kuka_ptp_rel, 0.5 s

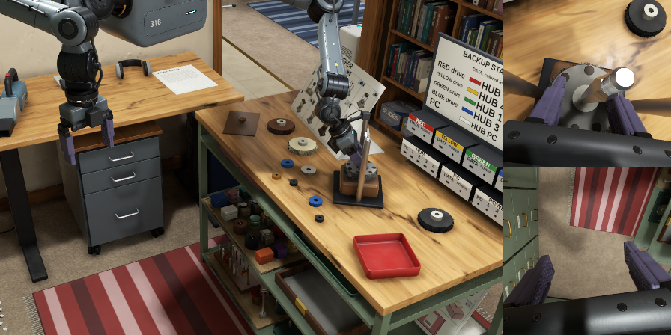R joints 16 110 -20 130 -75 12 125, 300 -463 394, 0 0 -100, 0 100 0, 94. L joints 70 41 -113 84 -40 -48 -21, 565 344 116, 51 34 -79, 55 -83 0, 56. Torso joints 673. Base. Camera 1325 -1101 1099, -54 64 -54, 75 66 3

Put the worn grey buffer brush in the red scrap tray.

L: GRIP(0.0)
